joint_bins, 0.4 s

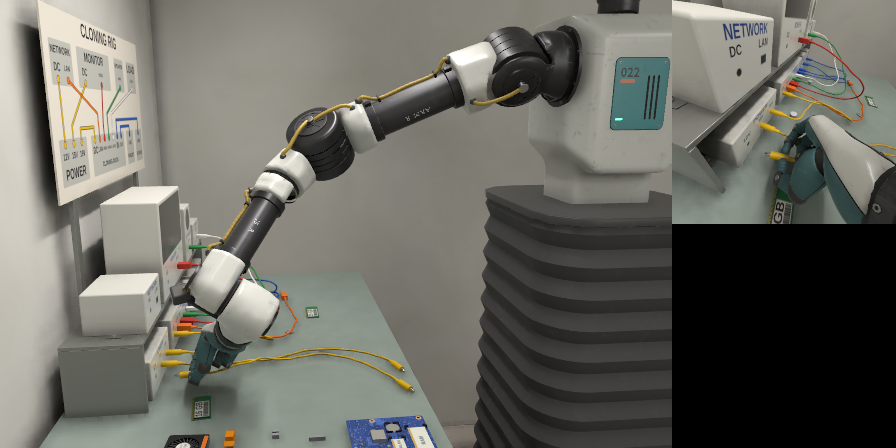R joints -35 67 59 -136 75 -9, 20 -719 22, -2 -48 -88, -100 -6 5, 0, tips 18 35 107, 20 55 108, 6 45 63, -10 43 56, -22 41 51. Torso joints 444. Base. Camera 879 -542 470, -97 8 -21, 8 100 0

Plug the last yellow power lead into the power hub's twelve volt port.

144 123 109 123 127 114 0 128 128 128 128 128 128 128 128 128 128 128 128 128 128 128 128 128 128 128
